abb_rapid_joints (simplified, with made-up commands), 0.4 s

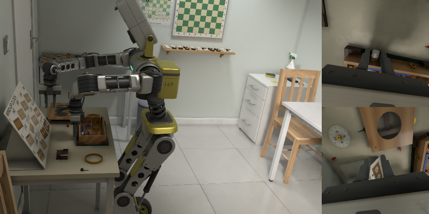R joints 75 25 -77 77 -104 93 -40, 521 -124 112, 0 0 -100, -100 0 0, 28. L joints 93 18 -120 101 -93 61 -98, 387 51 34, -1 0 -100, 0 -100 0, 26. Torso joints 405. Base. Camera 385 1680 854, -24 -90 -37, -97 21 11
T_ROB_R: MoveAbsJ [75.2,25.2,-77.5,76.8,-104.4,92.6,-40.1], v10, fine, tool0;
T_ROB_R: g_MoveTo 27.8;
T_ROB_L: MoveAbsJ [92.7,18.3,-119.7,101.0,-92.5,61.2,-97.5], v10, fine, tool0;
T_ROB_L: g_MoveTo 26.1;
Set_torso [404.6];
Set_base [0.0,0.0,0.0];

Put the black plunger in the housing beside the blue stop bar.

T_ROB_R: MoveAbsJ [75.2,25.2,-77.5,76.9,-104.5,92.6,-40.1], v10, fine, tool0;
T_ROB_L: MoveAbsJ [96.5,20.1,-117.9,103.8,-89.4,63.7,-98.2], v80, fine, tool0;
Set_base [-0.1,0.0,0.0];
